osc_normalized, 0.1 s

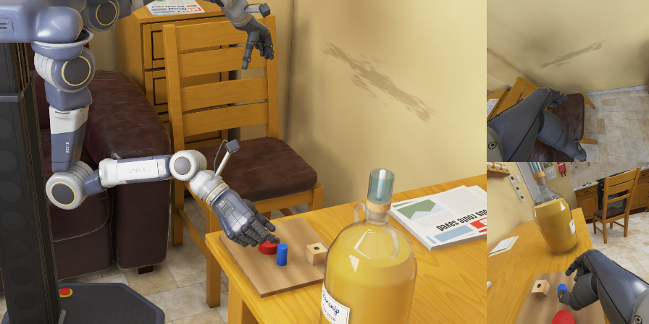R 526 -369 94, 77 10 -63, 13 -99 0, 18, tips 15 24 124, 15 70 125, 7 44 74, -10 40 66, -22 39 60. L 520 236 271, 3 -5 -100, -63 -77 2, 96, tips 15 12 123, 21 -106 124, 4 -106 125, -13 -107 122, -28 -104 102. Base. Camera 398 -1660 950, 4 88 -47, 100 -3 2

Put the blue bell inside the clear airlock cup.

[0.028, 0.003, -0.048, 0.000, 0.000, 0.000, 0.63, 0.000, -0.017, 0.004, -0.004, 0.016, 0.004, 0.000, 0.000, 0.000, -0.006, 0.000, 0.004, 0.000, 0.000, 0.000, 0.000, 0.000, 0.000, 0.000, 0.000, 0.000, -1.00, 0.000, 0.000, 0.000, 0.000, 0.000, 0.000, 0.000, 0.000, 0.000, 0.000, 0.000, 0.000, 0.000, 0.000, 0.000, 0.000, 0.000, 0.000]
